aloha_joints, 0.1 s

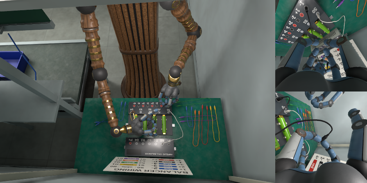R joints 1 34 -29 48 95 -83 -43, 664 168 269, -27 94 -21, 78 34 53, 4, tips 0 -12 161, 116 0 177, 0 12 161, -115 0 177. L joints -59 -35 45 131 20 -73 -63, 505 250 233, 49 -16 -86, 2 98 -17, 31, tips 0 26 178, 24 0 178, 0 -24 178, -24 0 178. Torso joints 623. Base. Camera 927 174 1466, -39 -11 -92, -5 99 -10
[-1.024, -0.609, 0.783, 2.288, 0.354, -1.266, -1.094, 0.16, 0.000, 0.026, 0.178, 0.024, 0.000, 0.178, 0.000, -0.024, 0.178, -0.024, 0.000, 0.178, 0.020, 0.596, -0.513, 0.829, 1.664, -1.454, -0.752, 0.02, 0.000, -0.012, 0.161, 0.116, 0.000, 0.177, 0.000, 0.012, 0.161, -0.115, 0.000, 0.177, 0.623, 0.000, 0.000, 0.000]

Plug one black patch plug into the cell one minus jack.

[-1.073, -0.625, 0.840, 2.281, 0.405, -1.178, -1.220, 0.17, 0.000, 0.027, 0.179, 0.027, 0.000, 0.179, 0.000, -0.027, 0.179, -0.027, 0.000, 0.179, -0.003, 0.603, -0.508, 0.786, 1.667, -1.435, -0.784, 0.00, 0.000, -0.001, 0.153, 0.116, 0.000, 0.176, 0.000, -0.006, 0.147, -0.116, 0.000, 0.177, 0.623, 0.000, 0.000, 0.000]
